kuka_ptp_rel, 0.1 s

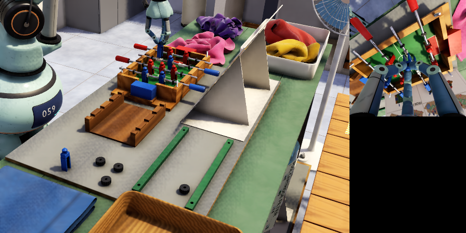R joints -57 20 109 -16 44 36, 254 383 148, 7 1 -100, 84 53 7, 8, tips 0 -11 146, 10 6 146, -12 7 146. Torso joints 230. Base. Camera 885 -962 726, -32 79 -52, 91 41 6

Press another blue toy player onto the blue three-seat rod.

PTP_REL {A1 0.02, A2 0.05, A3 -0.06, A4 0.02, A5 0.02, A6 -0.03}
GRIP(0.0)
